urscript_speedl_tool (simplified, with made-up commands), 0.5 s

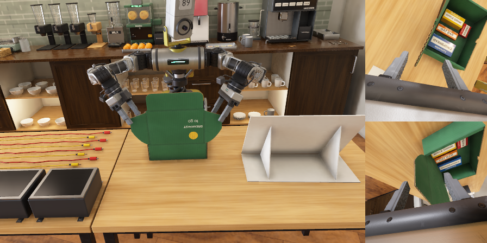R -225 490 1009, 51 85 -14, 27 0 96, 71. L 125 491 1008, -51 85 -13, -25 0 97, 70. Base. Camera 702, -2 46 89, 100 4 0

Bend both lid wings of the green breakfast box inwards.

right: speedl(in_tool([-0.001, 0.001, 0.053, 0.02, 0.00, 0.01]), a=5)
right: rq_move(255)
left: speedl(in_tool([-0.001, 0.001, 0.053, 0.00, 0.00, 0.00]), a=5)
left: rq_move(255)
set_base([0.000, 0.000, 0.000])
